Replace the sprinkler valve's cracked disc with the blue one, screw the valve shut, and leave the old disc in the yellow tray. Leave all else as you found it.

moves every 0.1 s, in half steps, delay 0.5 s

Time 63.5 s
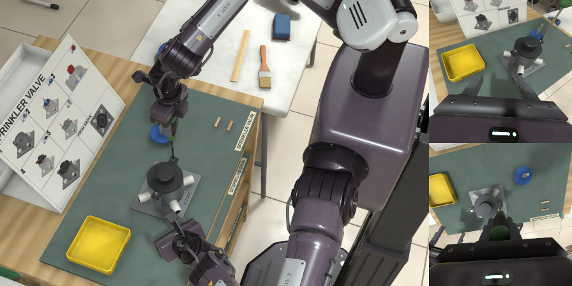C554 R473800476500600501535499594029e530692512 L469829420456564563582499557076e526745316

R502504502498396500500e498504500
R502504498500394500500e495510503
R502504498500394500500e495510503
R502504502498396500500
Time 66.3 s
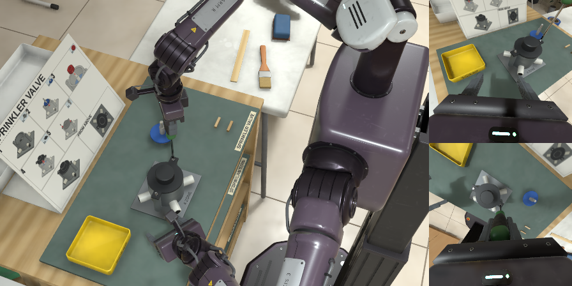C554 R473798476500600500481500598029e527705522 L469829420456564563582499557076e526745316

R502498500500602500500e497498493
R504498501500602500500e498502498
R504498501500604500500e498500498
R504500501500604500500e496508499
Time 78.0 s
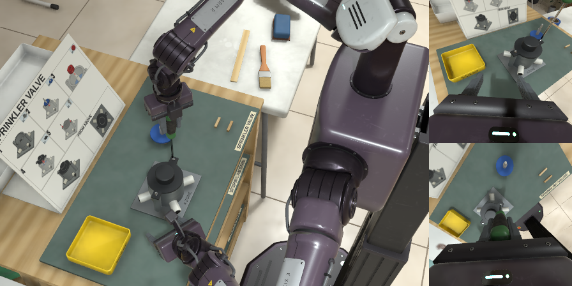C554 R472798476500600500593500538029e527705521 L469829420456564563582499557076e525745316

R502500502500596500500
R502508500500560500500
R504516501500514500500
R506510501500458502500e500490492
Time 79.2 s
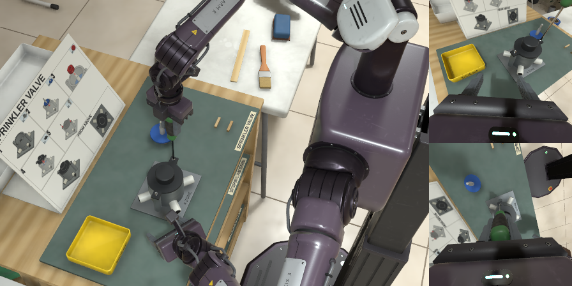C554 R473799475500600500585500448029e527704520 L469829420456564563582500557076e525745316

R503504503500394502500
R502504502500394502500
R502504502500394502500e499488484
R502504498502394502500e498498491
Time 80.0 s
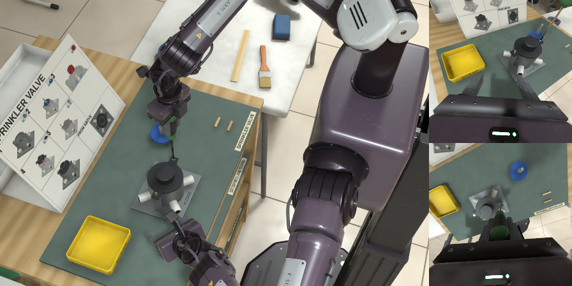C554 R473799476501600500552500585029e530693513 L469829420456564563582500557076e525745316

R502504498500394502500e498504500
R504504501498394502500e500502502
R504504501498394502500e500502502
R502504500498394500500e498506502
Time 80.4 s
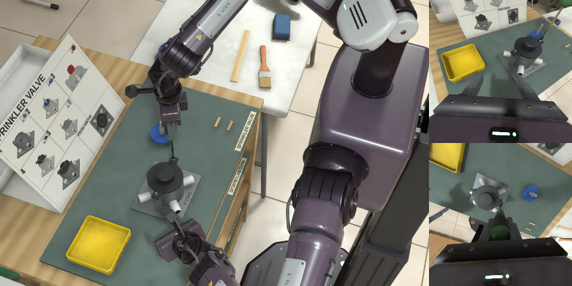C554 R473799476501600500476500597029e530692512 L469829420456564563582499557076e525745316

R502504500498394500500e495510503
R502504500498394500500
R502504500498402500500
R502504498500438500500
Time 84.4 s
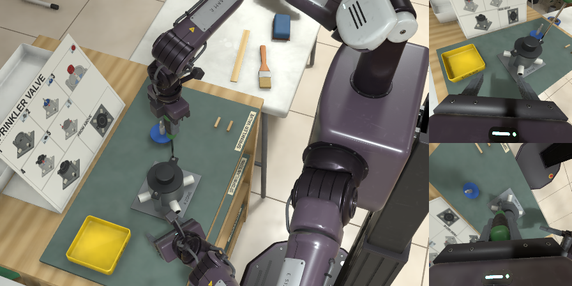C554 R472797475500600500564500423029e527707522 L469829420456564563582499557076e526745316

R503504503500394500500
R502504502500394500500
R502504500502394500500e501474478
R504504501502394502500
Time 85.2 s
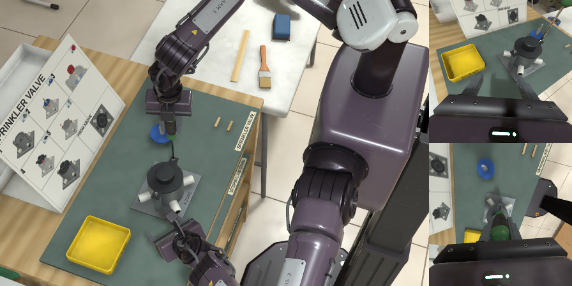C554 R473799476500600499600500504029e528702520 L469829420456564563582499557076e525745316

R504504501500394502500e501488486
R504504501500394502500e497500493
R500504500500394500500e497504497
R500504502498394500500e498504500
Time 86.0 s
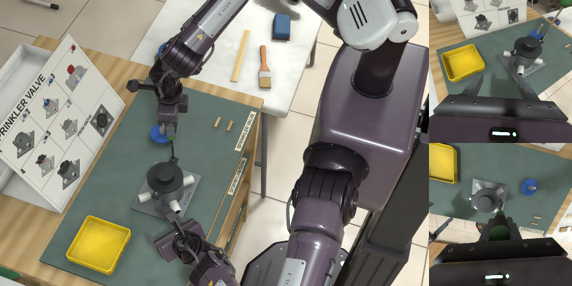C554 R473799476500600501506499600029e530692512 L469828420456564563582500557076e525745316

R502504500498394500500e498504500
R502504500498394500500e496508501
R502504500498394500500e497504497
R502502500498402500500
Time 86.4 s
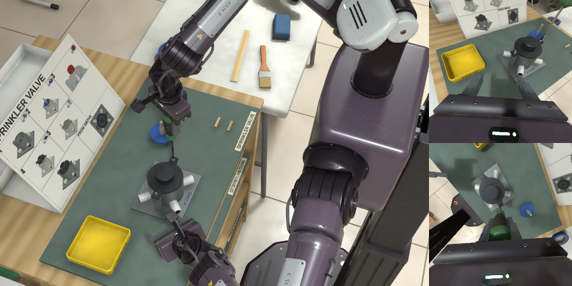C554 R473799476500600500426500568029e530692512 L469828420456564563582500557076e525745316

R502496500498438500500
R502488498500484500500
R504486499500538500500
R506492501500582502500
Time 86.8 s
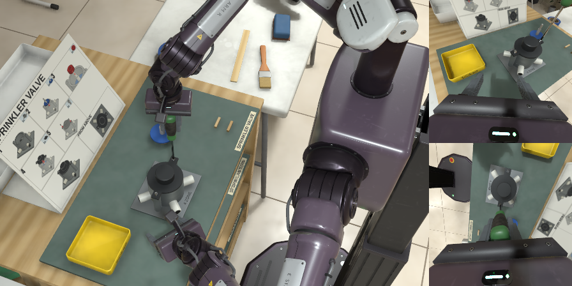C554 R473799476500600501400500505029e530692512 L469829420456564563582499557076e525745316

R506498501500600502500
R503498503500602500500
R504498501500602500500
R502500500500604500500
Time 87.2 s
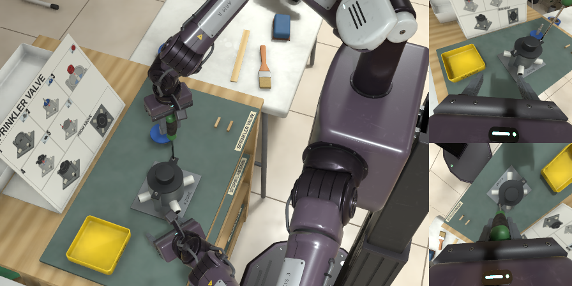C554 R472798476500600500412500453029e531690510 L469829420456564563582499557076e525745316

R502500500500604500500
R502498500500602500500
R504498501500602500500e496516507
R508498502500602502500
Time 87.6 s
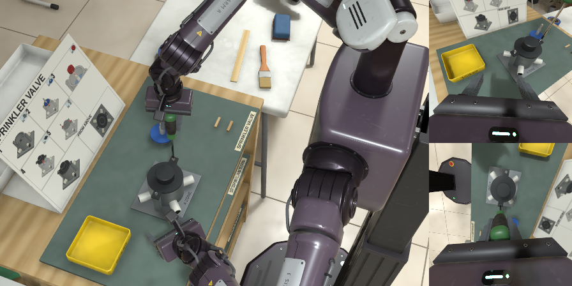C554 R473797476500600500401500510029e530694515 L469829420456564563582499557076e525745316

R506498501500604502500
R504500501500604500500e493524505
R502500500500602500500e495506495
R502498500500602500500e497500495
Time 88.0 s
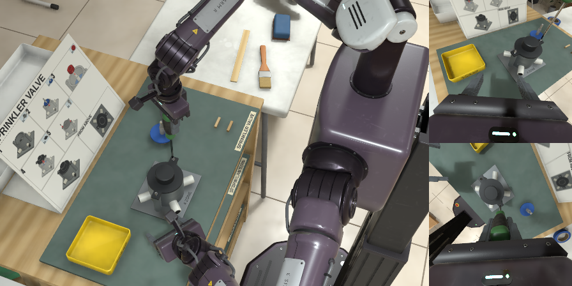C554 R472797476500600500437500578029e528701519 L469829420456564563582499557076e525745316

R502496500500604500500e497502495
R502498502498604500500e499500496
R502498502498604500500e498502498
R503498503500602500500e498500498
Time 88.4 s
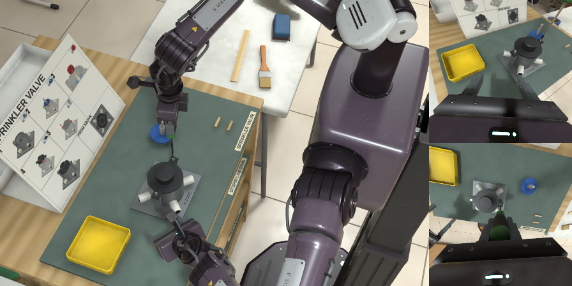C554 R473797476500600500520500598029e527705522 L469829420456564563582499557076e525745316

R504498501500602500500e497504497
R504498501500604500500e497502495
R504498501500604500500e497498493
R502498500500604500500e497502495
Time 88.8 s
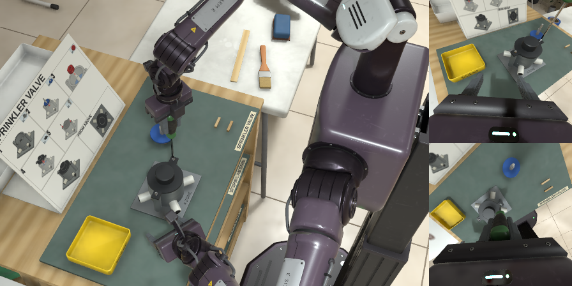C554 R473797475500600500583500555029e527705521 L469829420456564563582499557076e525745316

R502498500500604500500e497502495
R504500501500596500500e498502498
R504498501500558500500
R504498501500520500500
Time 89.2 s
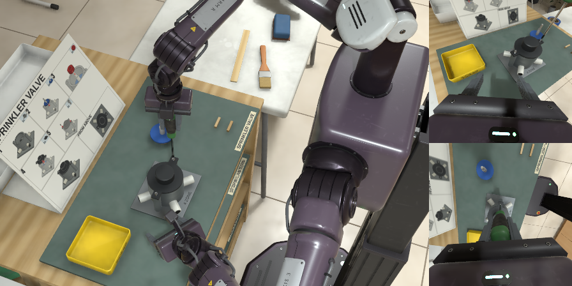C554 R473797476500600500598500480029e527705522 L469829420456564563582499557076e525745316

hold
hold
hold
hold
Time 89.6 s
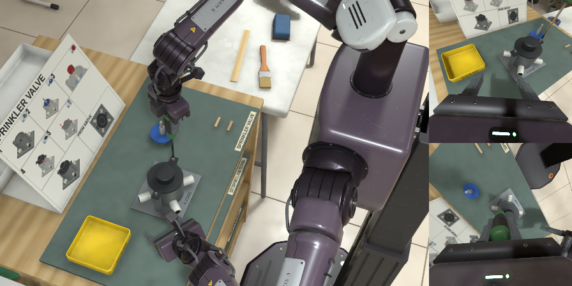C554 R473797476500600500557500418029e527705521 L469829420456564563582499557076e525745316

R502508500
R502514500500494500500
R503510503500458500500
R504504501500418500500e504480491
R505504503500400502500
R503504503500396500500
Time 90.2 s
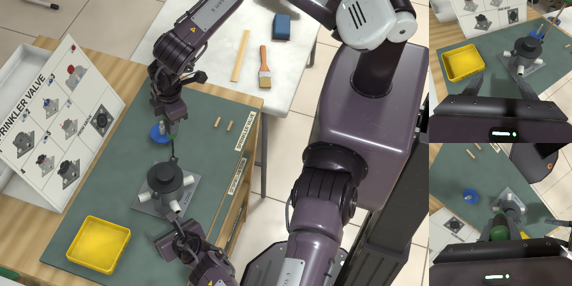C554 R473797475500600500550500413029e527705521 L469829420456564563582499557076e525745316

R503504503500396500500e503474478
R502504502500396500500
R506504501502394502500
R504504501502394502500
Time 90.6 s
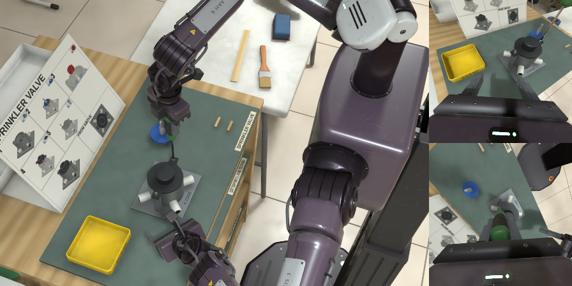C554 R472799475500600500567500426029e527704520 L469829420456564563582500557076e525745316

R502504502500396500500e504474472
R502504502500396500500e502482480
R502504502500396502500e500494492
R502504502500396502500e498502498
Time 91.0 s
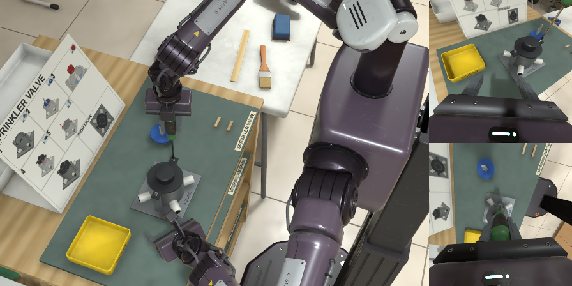C554 R473799476500600500600500504029e528698517 L469829420456564563582499557076e525745316

R502504500500394502500e497506503
R502504500500394502500
R502504500500396502500e500500500
R502504502498396502500e498510508
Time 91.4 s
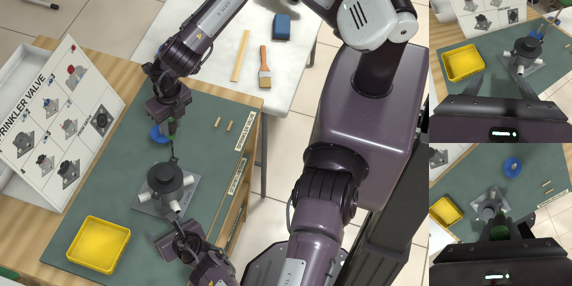C554 R473799476501600500568500574029e530692513 L469829420456564563582500557076e525745316

R502504502498396502500e499504504
R502504502498396502500e498502500
R502504498500394502500e498506502
R504504499500394502500e495508503
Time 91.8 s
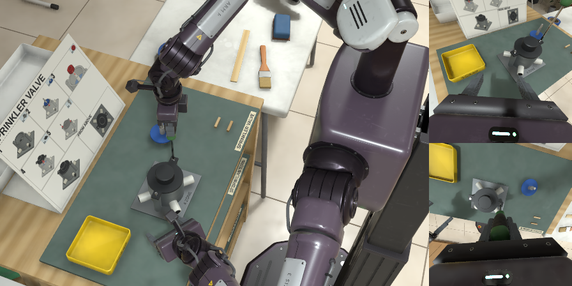C554 R473799476501600501495499600029e530691511 L469828420456564563582500557076e526745316

R504504501498396502500e498502500
R502504500498396500500e498504500
R502504500498396500500e496508501
R502502500498402500500e496504499
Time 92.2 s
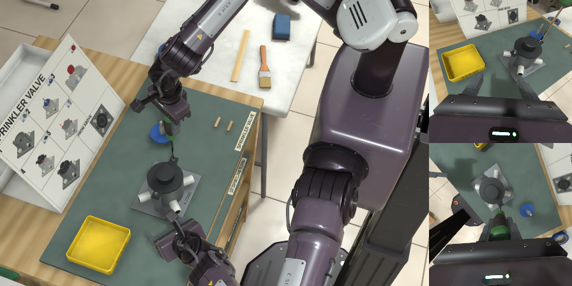C554 R473799476500600500426500568029e530691512 L469828420456564563582500557076e525745316

R502496500498438500500
R504488499500484500500
R504486499500540500500
R506492499500582502500
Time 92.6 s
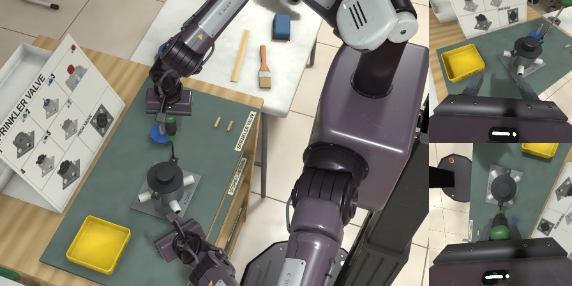C554 R473799476500600501400500496029e530691512 L469829420456564563582499557076e525745316

R505498505498600502500
R501500504498604500500
R502498500500602500500
R504498501500602500500
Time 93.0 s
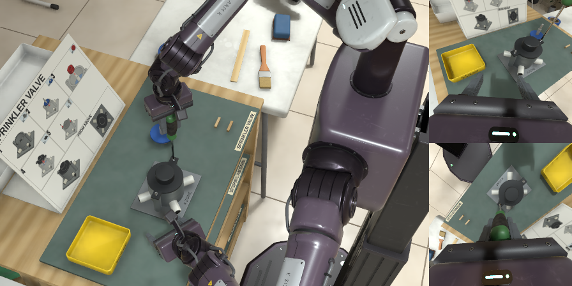C554 R473798476500600500412500453029e530691512 L469829420456564563582499557076e526745316

R502498500500602500500
R504498501500604500500e493520505
R504498501500604500500
R502498500500602500500
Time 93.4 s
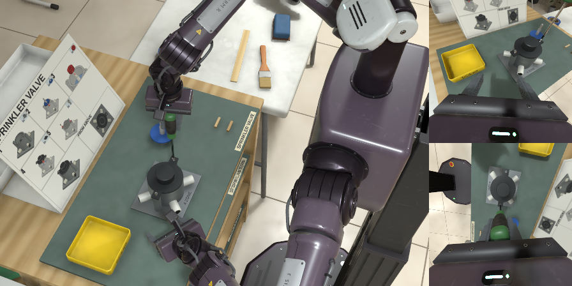C554 R473797476500600499402500520029e529696517 L469829420456564563582499557076e526745316

R504500501500602500500e493524505
R502500502500604500500e498506500
R504498501500604500500e499498496
R504496501500604500500e499498496
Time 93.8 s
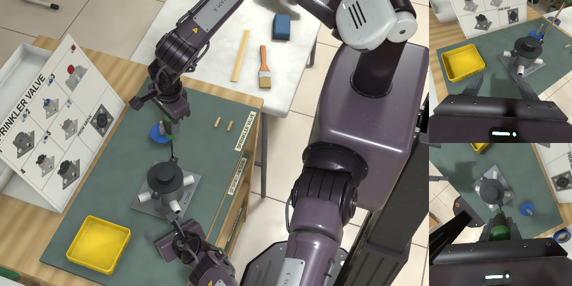C554 R473797476500600500445500583029e528701520 L469829420456564563582499557076e525745316

R504498501500602500500e497504497
R502498500500602500500e497502495
R502500500500604500500e497506497
R502498500500604500500e498502498
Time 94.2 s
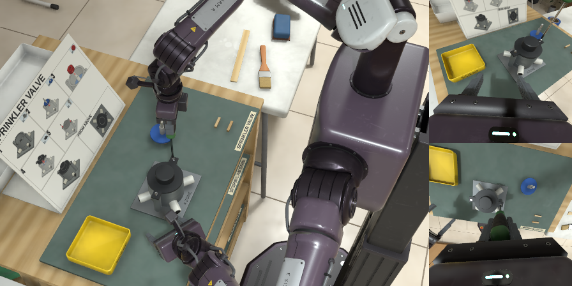C554 R473797476500600500520500598029e527705521 L469829420456564563582499557076e525745316

R504498501500604500500e498502498
R504498501500602500500e499498496
R504498501500602500500e499496496
R504498501500604500500e498500498
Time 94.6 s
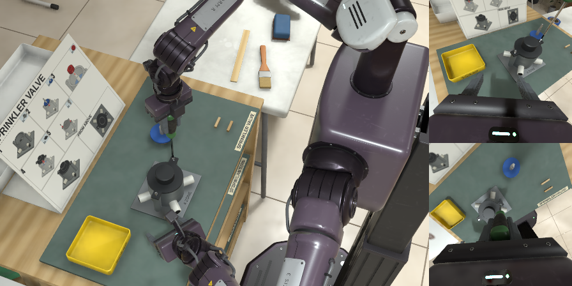C554 R473797476500600500583500556029e527704521 L469829420456564563582499557076e525745316

R504500501500604500500
R502500500500596500500
R502508502500560500500
R504514501500514500500
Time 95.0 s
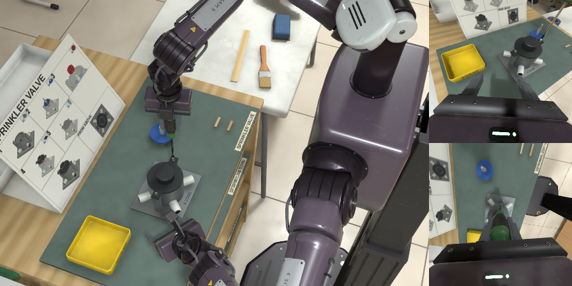C554 R473797476500600500598500480029e527705521 L469829420456564563582499557076e525745316

R506510501500460502500
R504504501500416500500
R503504503500398500500
R503504503500394500500
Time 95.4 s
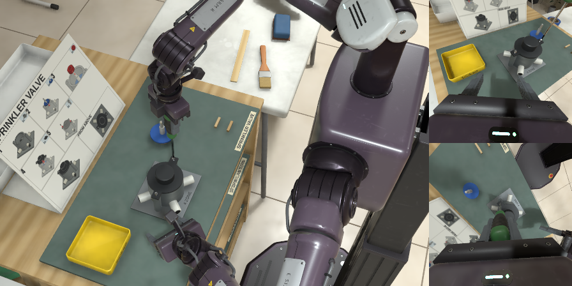C554 R473797475500600500557500418029e527707522 L469829420456564563582499557076e526745316

R503504503500394500500e501476484
R502504502500394500500
R502504498502394500500
R504504501502394502500e503474478
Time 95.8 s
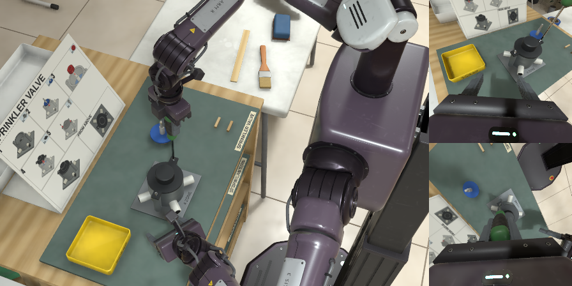C554 R473799475500600500574500432029e527707522 L469828420456564563582500557076e526745316

R503504503500394502500
R503504503500394502500
R503504503500394502500e504474474
R503504503500394502500
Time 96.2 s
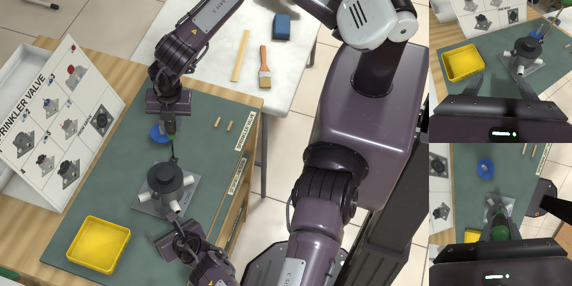C554 R473799476500600499600500504029e528702520 L469829420456564563582500557076e526745316

R502504502500396502500e502484480
R504504499502394502500e499496487
R502504500500394502500e497504495
R500504500500394500500e496508501
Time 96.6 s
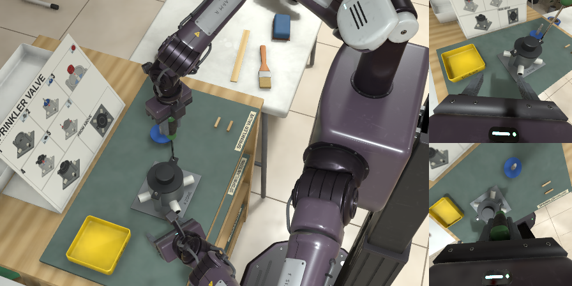C554 R473799476500600500574500567029e529696516 L469829420456564563582499557076e526745316

R500504500500394500500
R502504502498394502500e498502500
R504504501498394502500e498508510
R504504499500394502500e497508505
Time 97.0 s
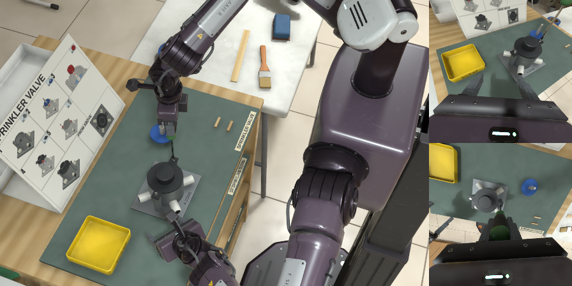C554 R473799476500600500496500600029e530692512 L469829420456564563582499557076e525745316

R504504499500394502500e498502498
R502504500498394500500e498504500
R502504502498394500500e496508501
R502504502498402500500e497504497
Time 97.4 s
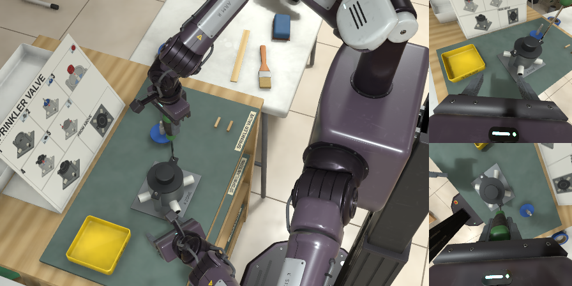C554 R473799476501600500426500567029e530691511 L469829420456564563582500557076e525745316

R504504499500438500500
hold
hold
R504504501498498500500
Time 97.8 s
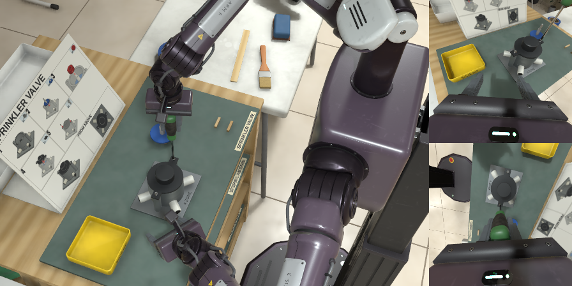C554 R473799476500600501400500495029e530691512 L469829420456564563582499557076e525745316

hold
R504502501 L503498503
R504492501 L503496513
R504478501 L504492528
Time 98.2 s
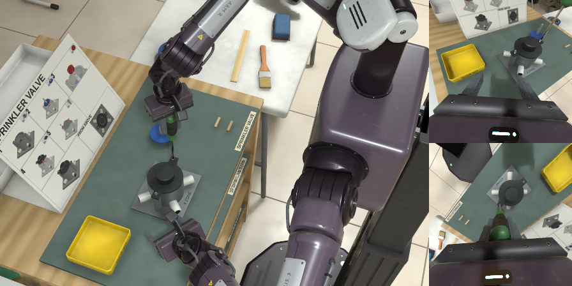C554 R473799476500600501413500451029e530691511 L469829420456564563582500557076e525745316

R508460512496506501500 L508488551
R516454530491514504500 L513482572
R527466557483526504500 L515476591498502502500
R538484580476538505500 L515476599
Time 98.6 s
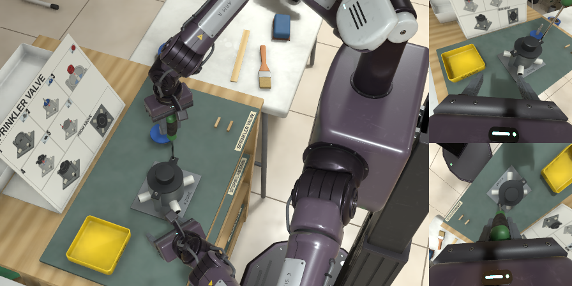C554 R473799476500600500413500451029e530691511 L469829420456564563582499557076e525745316

R549494588474542509500e580538634 L514478597
R551494585474544509500e596560635 L513482585
R554496583474544509500e610568618 L510486557
R557498580474544509500e622574598 L507490532
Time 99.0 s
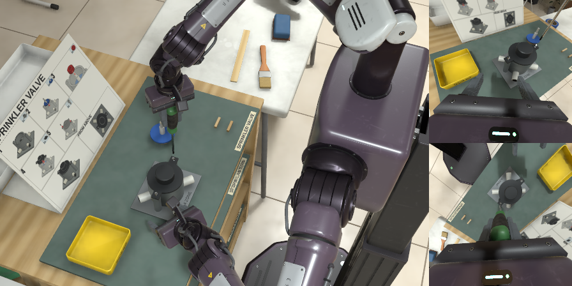C554 R474792478498600497411497455029e535687517 L470826430456564563582499558076e527757319

R559498578472546508500e636582580 L505494513
R562500575472548508500e641588557
R562502573472548508500e646594535
R561504577470548508500
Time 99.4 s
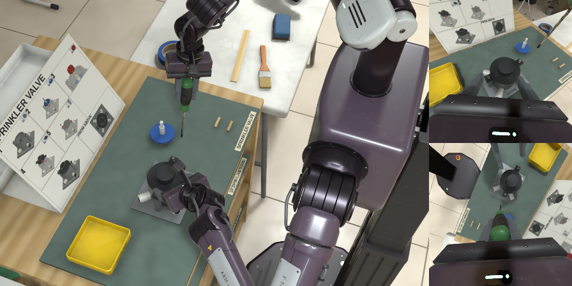C554 R482790494490598482403487482029e553694545 L472822449456564563582501557076e525776332

R564506573470550508500
R569508568469550510500
R569508562469550510500
R564506557470550508500e619582430 L501500496
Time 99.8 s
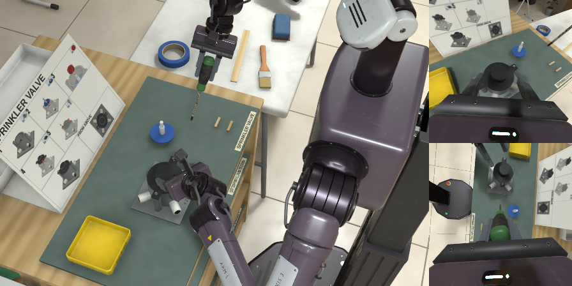C554 R495789514473590467405480524029e584712563 L473820455456564563582501557076e525780335

R559506548472548508500e596572424
R551506538476542507500e578558425
R539506527482530506500
R523502515489518504500
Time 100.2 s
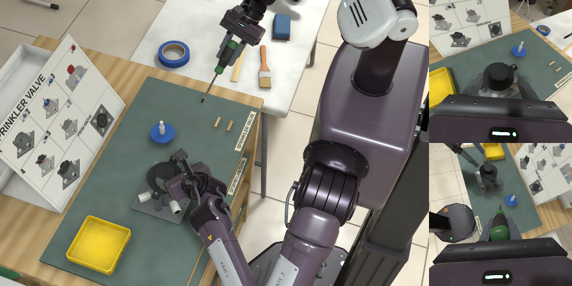C554 R509791530453579461423484562029e618733560 L473821456456564563582501557076e524780335

R510500508494508501500
R502498502
hold
hold
